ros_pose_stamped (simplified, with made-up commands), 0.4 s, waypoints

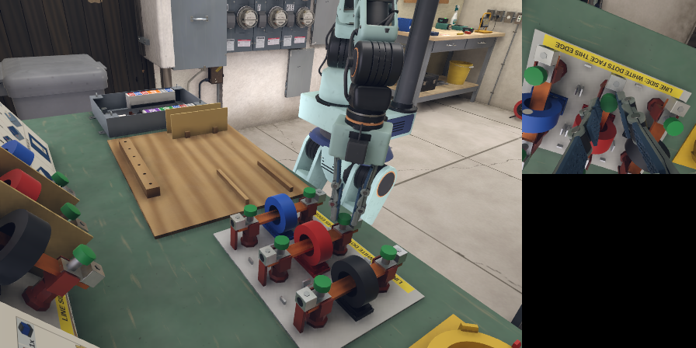R 349 357 102, 0 0 -100, -58 82 0, 25. Base. Camera 816 727 491, -50 -72 -48, -83 55 5
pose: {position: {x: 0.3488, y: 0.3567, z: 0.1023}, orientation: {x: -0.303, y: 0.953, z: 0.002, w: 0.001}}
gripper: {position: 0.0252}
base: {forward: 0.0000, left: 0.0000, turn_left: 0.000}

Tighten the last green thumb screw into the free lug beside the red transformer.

pose: {position: {x: 0.3488, y: 0.3567, z: 0.1023}, orientation: {x: 0.160, y: 0.987, z: 0.001, w: 0.001}}
gripper: {position: 0.0005}
base: {forward: -0.0001, left: 0.0000, turn_left: 0.000}
